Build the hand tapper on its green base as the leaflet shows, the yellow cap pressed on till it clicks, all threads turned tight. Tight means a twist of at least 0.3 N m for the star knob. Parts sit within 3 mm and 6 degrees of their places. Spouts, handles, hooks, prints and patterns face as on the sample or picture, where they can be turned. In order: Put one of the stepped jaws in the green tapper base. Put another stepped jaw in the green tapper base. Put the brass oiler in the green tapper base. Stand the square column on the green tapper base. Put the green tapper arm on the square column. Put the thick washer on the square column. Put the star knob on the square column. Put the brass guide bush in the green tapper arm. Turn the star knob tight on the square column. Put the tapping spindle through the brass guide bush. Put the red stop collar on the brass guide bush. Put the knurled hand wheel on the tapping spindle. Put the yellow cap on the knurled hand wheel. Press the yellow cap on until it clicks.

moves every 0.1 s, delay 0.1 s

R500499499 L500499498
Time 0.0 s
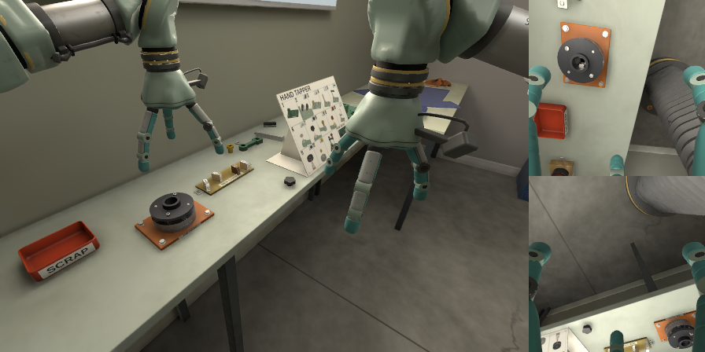C532 R540554330500600500400500502142t500418647i571541647m429541647e600519304 L458554368500600500600500498142t500582647i571459647m429459647e419510310 E501532

R500497499 L500497498
R500493499e499495501 L500493498e503496502
R500487498e499489501 L500487499e503490502
R500481498e499483501 L500481499e503483502
R500475498e499477501 L500475499e504478502
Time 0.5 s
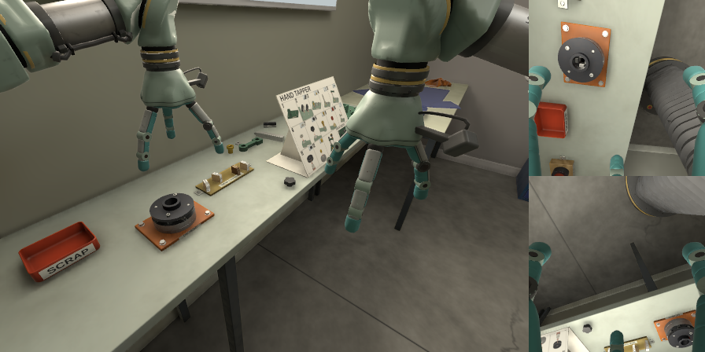C532 R540554330500600500400500502142t500418647i571541647m429541647e600518303 L458553368500600500600500497142t500582647i571459647m429459647e420509310 E501532

R500470499e498473500 L500470498e505474502
R500467499e498470500 L500467498e505472501
R499467499e498470500 L499467498e505472501
R499470498e498472501 L499470498e504474502
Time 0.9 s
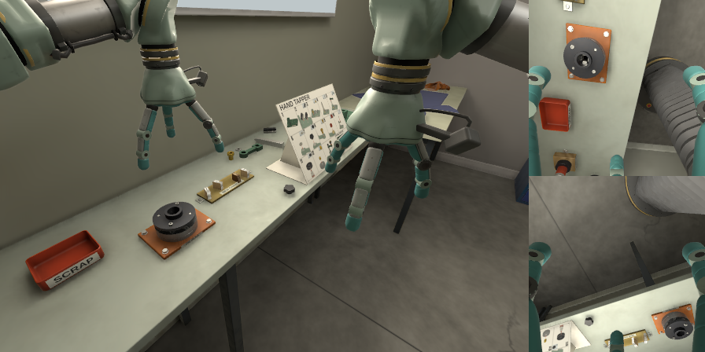C532 R540553330500600500400500502142t500418647i571541647m429541647e600517303 L458552368500600500600500498142t500582647i571459647m429459647e420508310 E501532

R499473499e499475502 L500473499e503476503
R500472499e499474501 L500472499e503475503
R500471499e499473501 L500471499e504474502
R500471498e499473501 L500472498e503474502
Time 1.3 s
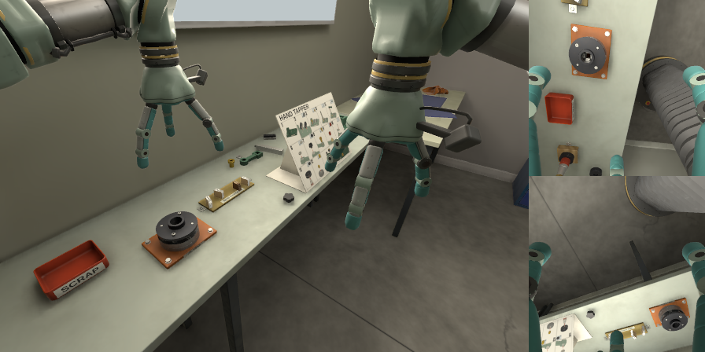C532 R540552330500600500400500502142t500418647i571541647m429541647e600517303 L458552368500600500600500498142t500582647i571459647m429459647e420508310 E501532

R500472498e499474501 L500472498e503474502
R500472498e499474501 L500472498e503474502
R500471499e499473501 L499471498e504474502
R500473499e499475501 L500473498e503476503
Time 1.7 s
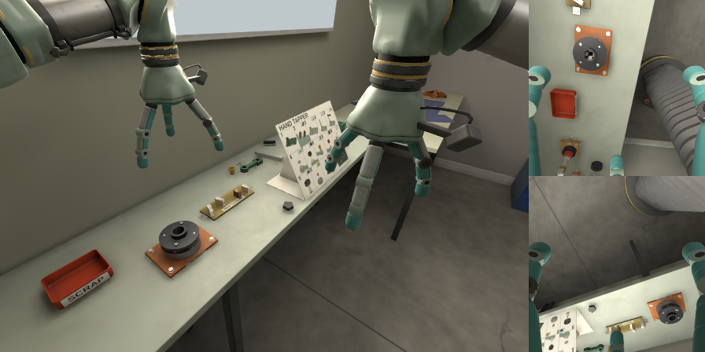C532 R540552330500600500400500502142t500418647i571541647m429541647e600517303 L457552368500600500600500498142t500582647i571459647m429459647e420508309 E501532

R500474499e499475502 L500474498e503476503
R500473498e499475502 L500473498e503476503
R500472499e499474501 L500472499e503475503
R500472498e499473501 L500472498e503474503
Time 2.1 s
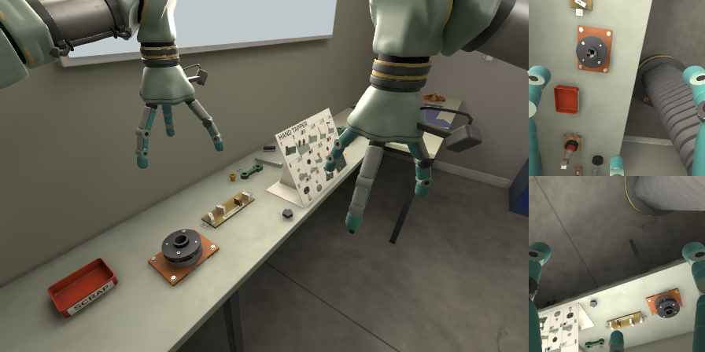C532 R540552330500600500400500502142t500418647i571541647m429541647e600517303 L457552368500600500600500497142t500582647i571459647m429459647e420508309 E501532

R499471498e499473501 L500472498e503474503
R499473498e499474502 L500473498e502475503
R500477499e500478503 L499477498e501477504
R500484499e500484503 L499483498e501483504
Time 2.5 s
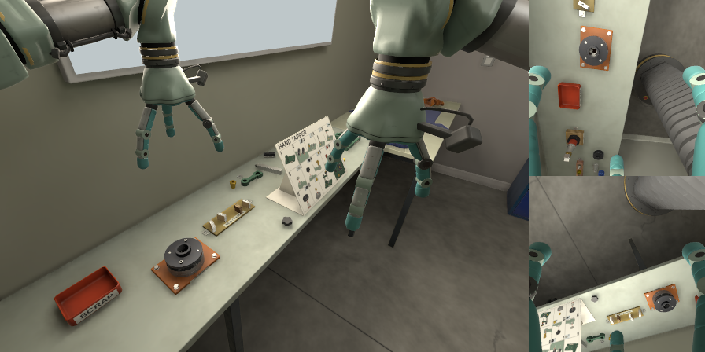C532 R540553330500600500400500502142t500418647i571541647m429541647e600517303 L458552368500600500600500498142t500582647i571459647m429459647e420508310 E501532

R500491499
L500496499
hold
hold
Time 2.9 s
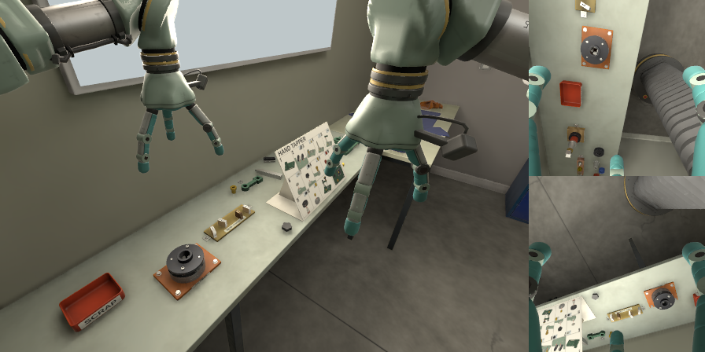C532 R540555330500600500400500502142t500418647i571541647m429541647e600520303 L457554368500600500600500498142t500582647i571459647m429459647e419511310 E501532

hold
hold
hold
L492511490t500493500i494503500m506503500
L484525482t500488500i489506500m511506500
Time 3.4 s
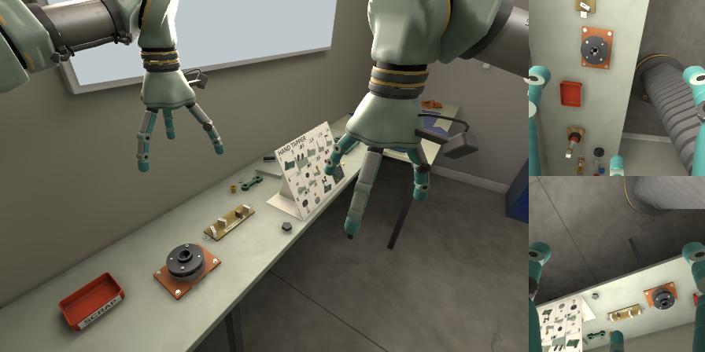C532 R540554330500600500400500502142t500418647i571541647m429541647e600519303 L457554368500600500600500498142t500582647i571459647m429459647e419510310 E501532

L475539474t500489500i490506500m510506500
L471543472t500491500i491506500m509506500
L475536475t500494500i490506500m509506500
L482526481t500495500i490506500m510506500
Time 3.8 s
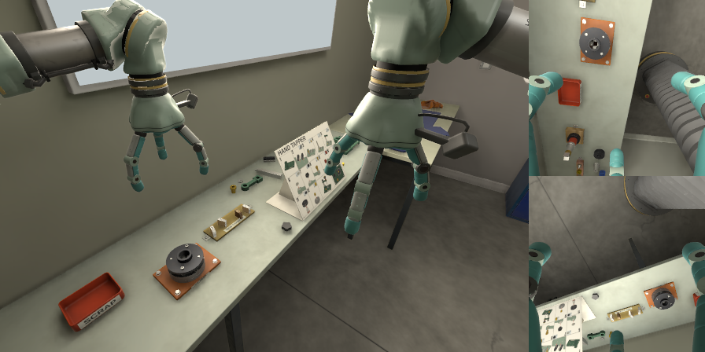C532 R540554330500600500400500502142t500418647i571541647m429541647e600519303 L450566360500600500600500498119t500568647i558467647m442467647e403518306 E501532

L491513489t500495500i490505500m510505500
Lt500493500i496502500m504502500
Lt500492500i496502500m504502500
Lt500492500m503502500
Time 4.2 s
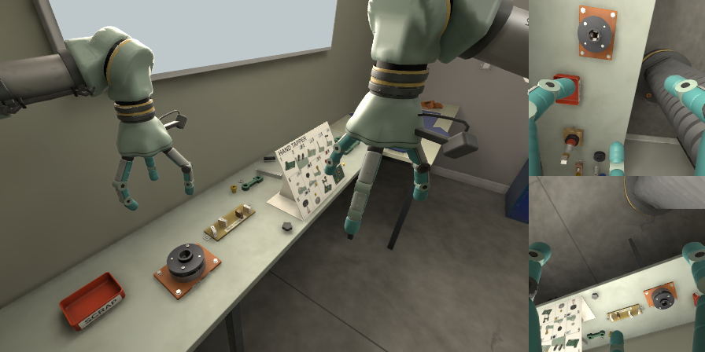C532 R540554330500600500400500502142t500418647i571541647m429541647e601519303 L446571357500600500600500498099t500561647i549472647m451472647e399521305 E501532

Lt500499500i494503500m506503500
Lt500488500i479512497m521512497
Lt500498500i499500500m500500499
R500498498 Lt500494499i496502499m504502499
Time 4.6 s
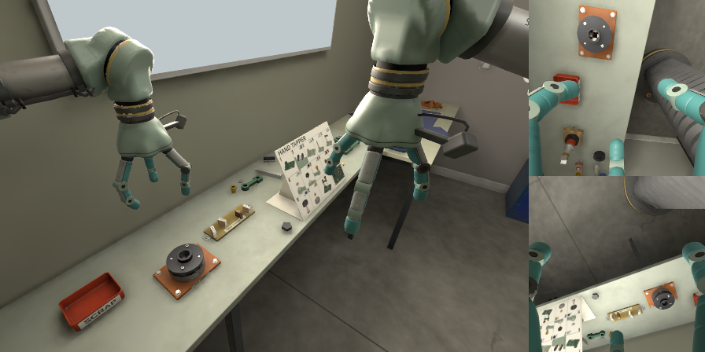C532 R540554330500600500400500502142t500418647i571541647m429541647e600519303 L446571357500600500600500498075t500551647i537478646m463478646e399521305 E501532

L500497497t500503500i510494501m490494501
Lt500502500
hold
Li503499500
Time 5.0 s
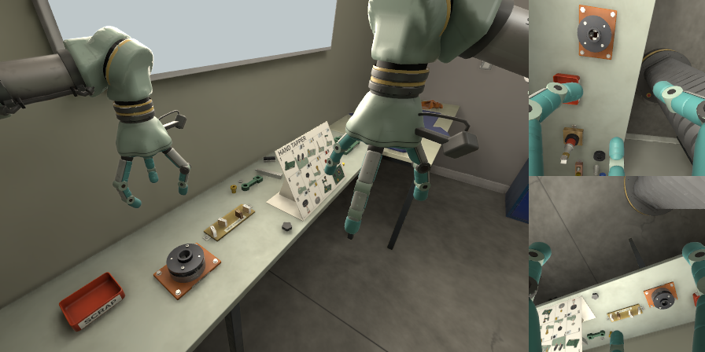C532 R540554330500600500400500502142t500418647i571541647m429541647e600519303 L446571357500600500600500497087t500552647i544474647m456474647e399520305 E501532

hold
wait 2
B501498501
L501498498 B503495502
B506491504
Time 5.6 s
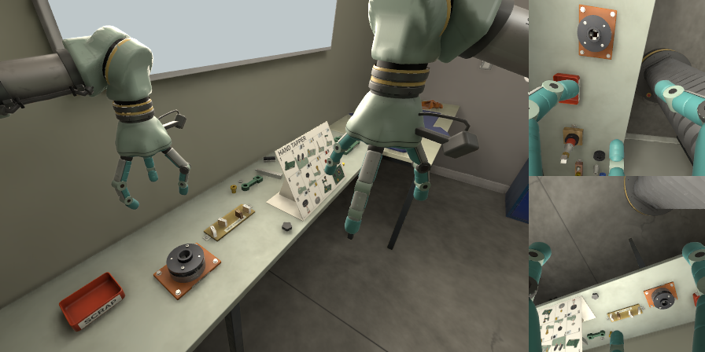C532 R540554330500600500400500502142t500418647i571541647m429541647e601519304 L446571357500600500600500498089t500553647i546474647m455474647e399520305 E501532

B508488505
B510485507
B512483508
B514479509
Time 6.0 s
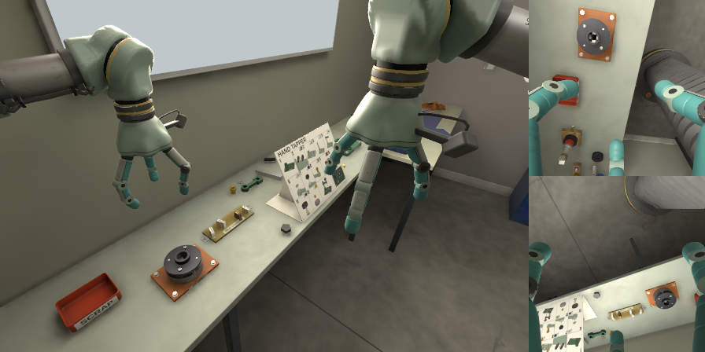C532 R540554331500600500400500502142t500418647i571541647m429541647e602519305 L447571357500600500600500497089t500553647i546474647m455474647e400520306 E501532

B516476510
B518473512
B520471513
B522468514
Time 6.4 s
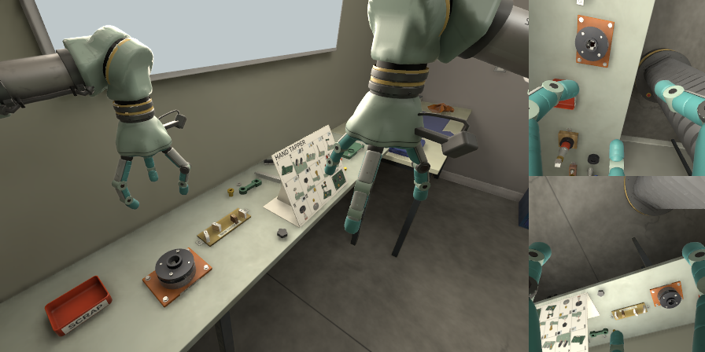C532 R540554330500600500400500502142t500418647i571541647m429541647e602519305 L446571357500600500600500498089t500553647i546474647m455474647e401520306 E501532

B524465515
B525462517
B527460518
B529458519
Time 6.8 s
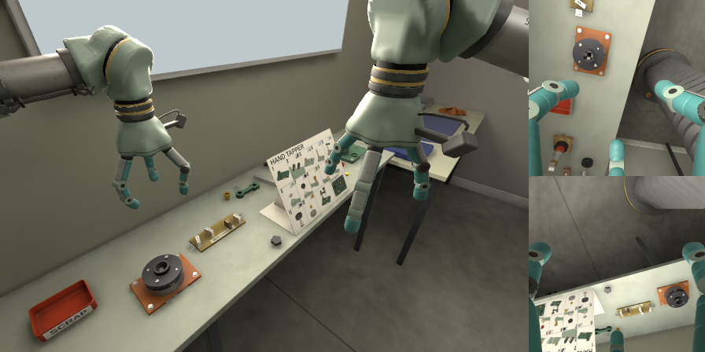C532 R540554330500600500400500502142t500418647i571541647m429541647e602519305 L446571357500600500600500498089t500553647i546474647m455474647e401520306 E501532

B531455520
B532453521
B534450522
B536448523
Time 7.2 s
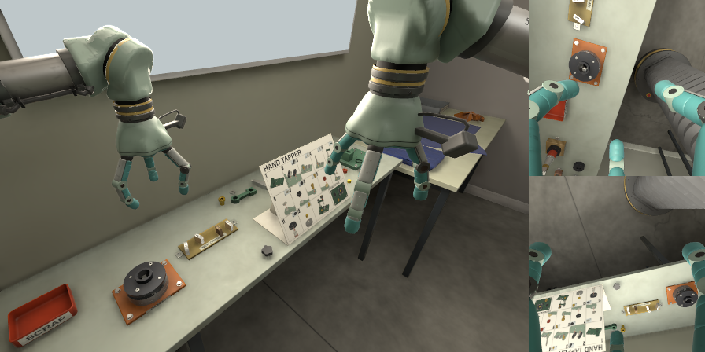C532 R540554330500600500400500502142t500418647i571541647m429541647e603519306 L446571357500600500600500498089t500553647i546474647m455474647e401520306 E501532

B537446524
B538445525
B539443526
B541442527
